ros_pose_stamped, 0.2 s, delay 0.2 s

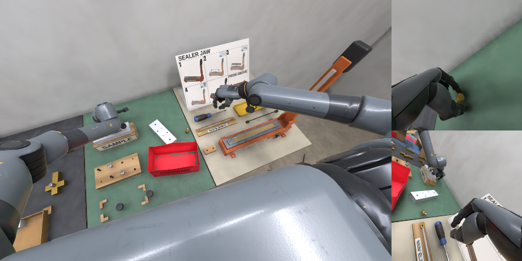R 506 -246 176, 14 14 -98, 67 71 20, 0, tips 17 37 124, 24 56 125, 6 44 75, -13 40 67. L 679 333 19, -7 27 -96, -85 -52 -9, 12, tips 16 -26 123, 25 -65 125, 6 -44 75, -13 -41 67. Base. Camera 114 -19 718, 48 -14 -87, -28 -96 0
right_pose: {position: {x: 0.5062, y: -0.2456, z: 0.1763}, orientation: {x: 0.367, y: 0.925, z: 0.091, w: 0.039}}
right_gripper: {position: 0.0000}
right_thumb: {thumb_x: 0.0171, thumb_y: 0.0366, thumb_z: 0.1239}
right_index: {index_x: 0.0243, index_y: 0.0564, index_z: 0.1253}
right_middle: {middle_x: 0.0056, middle_y: 0.0438, middle_z: 0.0749}
right_ring: {ring_x: -0.0131, ring_y: 0.0401, ring_z: 0.0666}
left_pose: {position: {x: 0.6785, y: 0.3333, z: 0.0188}, orientation: {x: -0.866, y: 0.479, z: 0.097, w: 0.103}}
left_gripper: {position: 0.0124}
left_thumb: {thumb_x: 0.0162, thumb_y: -0.0256, thumb_z: 0.1235}
left_index: {index_x: 0.0252, index_y: -0.0655, index_z: 0.1247}
left_middle: {middle_x: 0.0056, middle_y: -0.0436, middle_z: 0.0751}
left_ring: {ring_x: -0.0131, ring_y: -0.0405, ring_z: 0.0671}
base: {forward: 0.0000, left: 0.0000, turn_left: 0.000}

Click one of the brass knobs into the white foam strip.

right_pose: {position: {x: 0.5063, y: -0.2456, z: 0.1762}, orientation: {x: 0.367, y: 0.925, z: 0.091, w: 0.039}}
right_thumb: {thumb_x: 0.0172, thumb_y: 0.0367, thumb_z: 0.1238}
right_index: {index_x: 0.0244, index_y: 0.0563, index_z: 0.1253}
right_middle: {middle_x: 0.0056, middle_y: 0.0439, middle_z: 0.0750}
right_ring: {ring_x: -0.0131, ring_y: 0.0401, ring_z: 0.0667}
left_pose: {position: {x: 0.6787, y: 0.3334, z: 0.0184}, orientation: {x: -0.866, y: 0.479, z: 0.096, w: 0.103}}
left_gripper: {position: 0.0038}
left_thumb: {thumb_x: 0.0166, thumb_y: -0.0317, thumb_z: 0.1236}
left_index: {index_x: 0.0240, index_y: -0.0591, index_z: 0.1248}
left_middle: {middle_x: 0.0056, middle_y: -0.0437, middle_z: 0.0752}
left_ring: {ring_x: -0.0131, ring_y: -0.0400, ring_z: 0.0670}
